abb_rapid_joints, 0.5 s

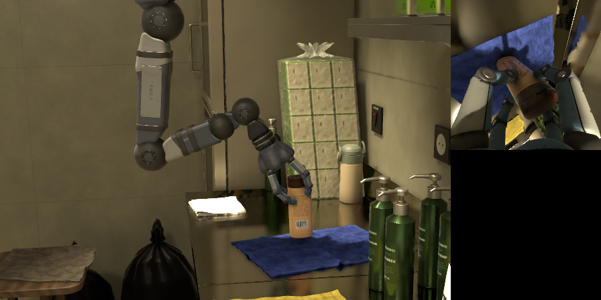R joints 81 -13 134 1 -89 37, 49 -331 932, 8 -52 -85, -52 -75 41, 42, tips 0 -28 146, 29 -1 146, -1 30 146, -30 1 146. Torso joints 449. Base. Camera -1540 -535 1369, 95 24 -20, 24 -97 -3
MoveAbsJ [81.3,-13.2,134.3,1.4,-89.4,37.2], vmax, fine, tool0;
g_MoveTo 41.8;
Set_thumb [0.0,-28.2,146.2];
Set_index [28.7,-0.6,145.6];
Set_middle [-0.9,29.6,146.4];
Set_ring [-30.3,0.6,146.1];
Set_torso [448.7];
Set_base [0.0,0.0,0.0];

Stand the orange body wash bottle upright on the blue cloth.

MoveAbsJ [81.2,-13.6,132.8,1.6,-87.4,37.1], vmax, fine, tool0;
g_MoveTo 26.6;
Set_thumb [0.0,-8.5,137.4];
Set_index [4.7,5.2,133.6];
Set_middle [4.0,1.6,133.4];
Set_ring [-2.3,-5.4,132.1];
Set_base [0.0,-0.1,0.0];
